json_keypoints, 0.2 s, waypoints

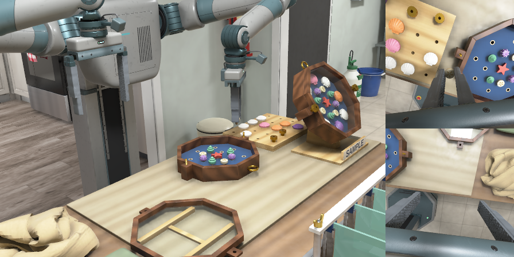R 463 -381 266, 0 0 -100, 0 -100 0, 128. L 513 86 110, -1 1 -100, 48 -88 -1, 20. Base. Camera 1359 -962 566, -66 66 -34, 72 69 -5
{"right": {"points": [463.5, -380.6, 385.6, 463.3, -306.7, 265.6, 463.3, -454.7, 265.7]}, "left": {"points": [513.1, 85.1, 230.1, 522.3, 68.3, 109.9, 502.8, 103.6, 110.2]}, "base": [0.0, 0.0, 0.000]}

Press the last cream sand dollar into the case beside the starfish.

{"right": {"points": [463.5, -380.9, 385.8, 463.2, -306.8, 265.8, 463.2, -454.8, 265.8]}, "left": {"points": [527.1, 17.0, 225.2, 534.1, 3.3, 105.2, 520.8, 30.6, 105.2]}, "base": [0.0, -0.2, 0.000]}
